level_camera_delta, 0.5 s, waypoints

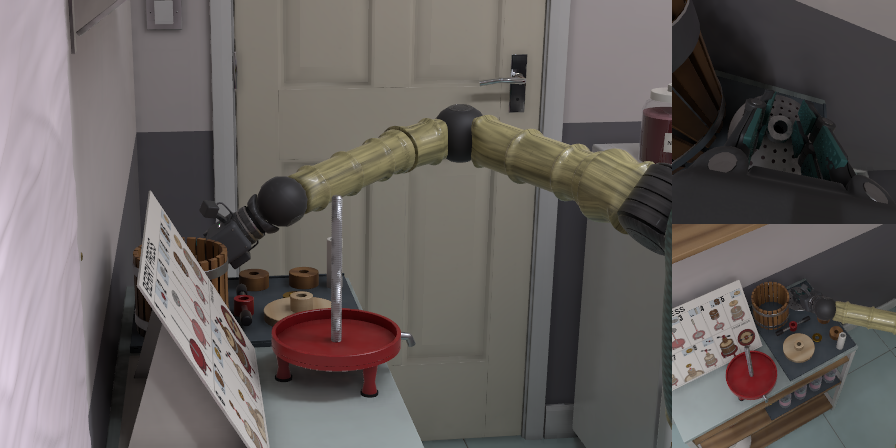R -278 640 1850, -82 57 -8, -10 -1 100, 33. Camera 685, 0 28 96, 100 -1 0

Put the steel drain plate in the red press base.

R502482502500500500490
